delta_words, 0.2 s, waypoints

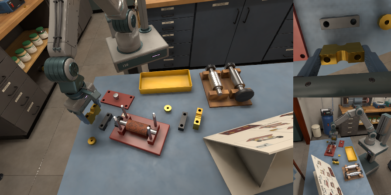R -277 494 343, 0 100 -1, -37 -1 -93, 72. Camera 548, -10 77 63, 99 12 0

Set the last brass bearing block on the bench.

R left 2 down 4 tipaway 0 close 10
